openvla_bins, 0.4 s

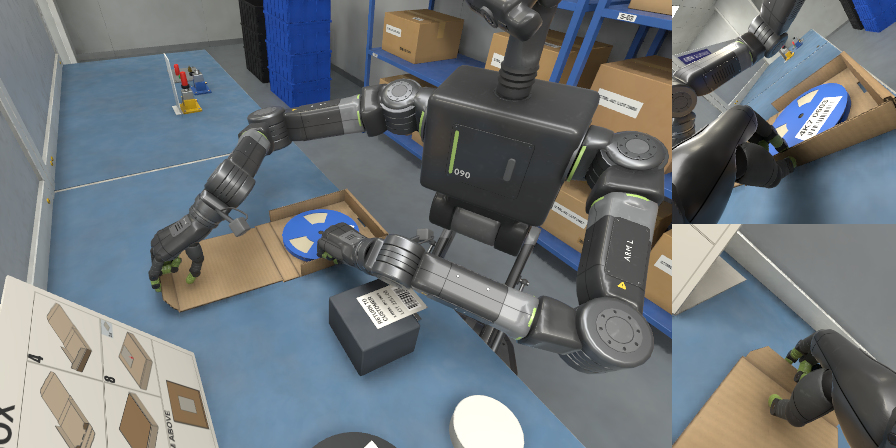R -309 112 743, -18 83 53, -83 17 -54, 23, tips 14 24 123, 14 80 126, 6 44 74, -10 40 66, -22 39 59. L -1 70 804, -28 50 82, 56 78 -29, 0, tips 16 -41 124, 17 -54 125, 6 -45 62, -10 -43 56, -22 -42 51. Base. Camera 1386, 2 -78 -62

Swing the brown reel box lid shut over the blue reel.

145 124 137 134 135 120 60 128 128 128 129 129 128 128 128 128 128 128 128 128 128 128 128 128 128 129 128 129 0 128 128 128 128 128 128 128 128 128 128 128 128 128 128 128 128 128 128
